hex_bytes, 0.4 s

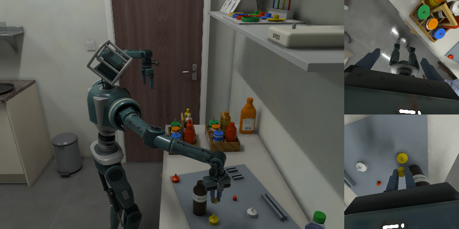R 185 838 944, 1 100 1, -97 1 -24, 18. L -170 568 1769, 0 100 0, 49 0 -87, 110. Base. Camera 982, 0 41 91, 100 1 0

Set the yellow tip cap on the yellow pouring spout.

819805AAD7F880B809FFC800800800800800800000800800800
